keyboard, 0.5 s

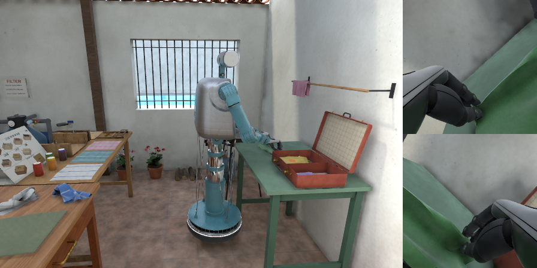R 613 642 1782, 44 89 7, 88 -45 14, 0, tips 11 38 124, 23 50 124, 3 53 127. L 582 642 1969, 44 89 7, -88 45 -14, 0, tips 16 -38 125, 23 -52 126, 4 -50 125. Base. Camera 682, 0 27 96, 100 0 0

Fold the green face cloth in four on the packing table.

R> a15 f13 s1 index 0 -2 -1 middle 0 -1 -1 L> a14 f13 s2
